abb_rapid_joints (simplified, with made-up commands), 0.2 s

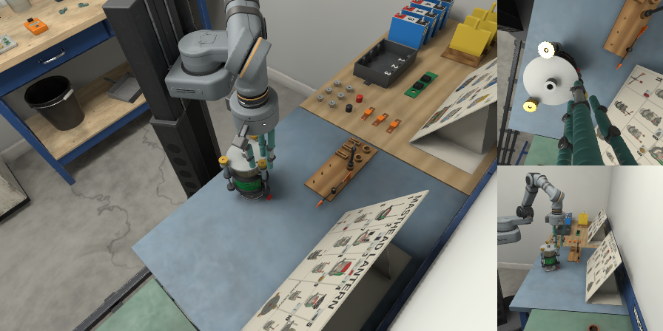R joints -5 76 27 88 -22 76 141, 339 -356 1029, 0 0 -100, 81 59 0, 35. Torso joints 775. Base. Camera 512 -845 1667, -25 57 -78, 96 25 -12
MoveAbsJ [-4.7,76.2,27.0,88.3,-21.5,76.0,141.2], v10, fine, tool0;
g_MoveTo 35.1;
Set_torso [774.6];
Set_base [0.0,0.0,0.0];

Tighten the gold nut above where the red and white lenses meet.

MoveAbsJ [-2.4,73.7,24.3,90.5,-21.9,76.6,114.8], v60, fine, tool0;
Set_base [0.0,-0.1,0.0];
